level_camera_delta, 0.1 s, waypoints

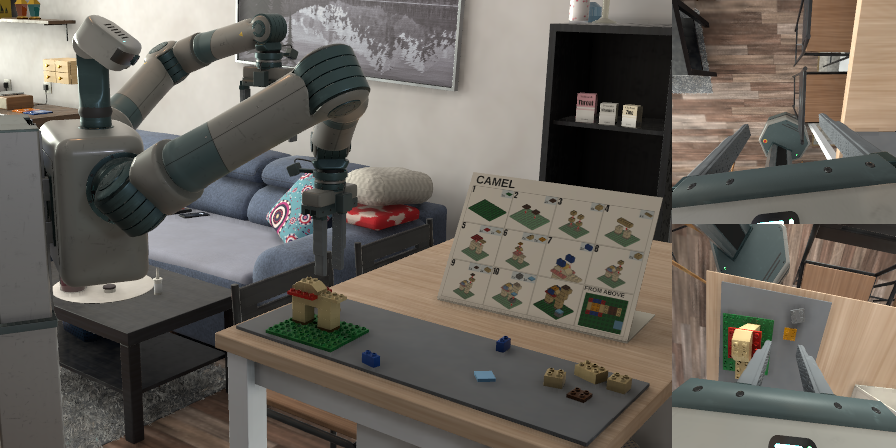R -8 544 1706, 0 100 -1, 60 1 80, 46. L -163 344 2157, 0 100 0, 86 0 -51, 128. Base. Camera 1546, 0 26 97, 100 -1 0

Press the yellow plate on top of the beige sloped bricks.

R503550515501501499500 L498499499501501499500 B500501500
